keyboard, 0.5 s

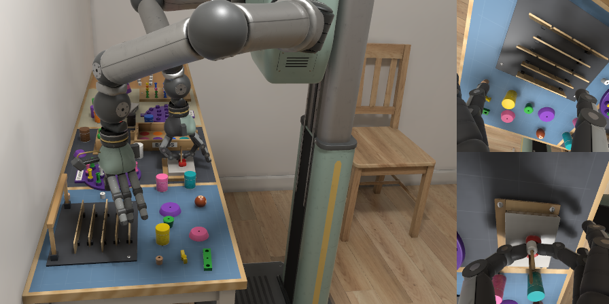R -108 686 1326, 6 100 1, 94 -6 32, 9, tips 0 -15 128, 23 78 145, 0 11 130, -23 77 145. L -222 612 963, 1 100 0, -50 0 86, 126, tips 0 76 145, 23 -102 129, 0 -74 147, -23 -102 129. Base. Camera 723, 2 44 90, 100 -5 0

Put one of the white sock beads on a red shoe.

R> z2 thumb 0 -3 2 middle 0 6 3 L> d6 f3 w12 q4 x19 thumb 0 -14 0 middle 0 14 0
